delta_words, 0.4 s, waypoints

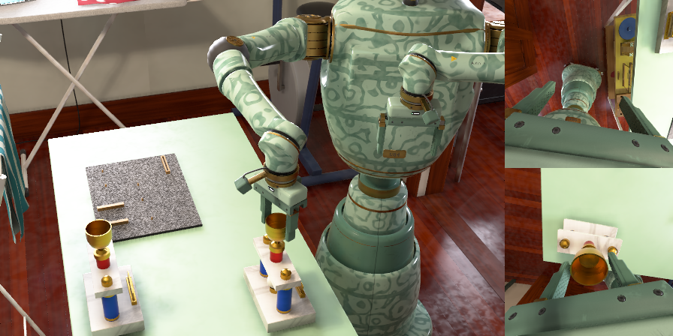R 67 921 1097, -1 100 0, -64 0 77, 64. L 362 856 1296, 0 100 0, -100 0 5, 110. Base. Camera 1139, 1 58 82, 100 -1 0

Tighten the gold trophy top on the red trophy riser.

R left 1 down 1 away 1 ccw 57 L right 0 B500500500
